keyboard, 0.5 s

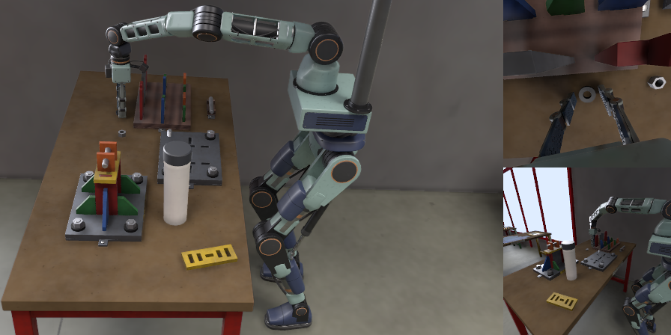R -361 1069 1869, 0 100 1, 26 1 -96, 54. Base. Camera 1839, 6 56 82, 99 -10 0

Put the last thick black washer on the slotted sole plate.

> f2 x28
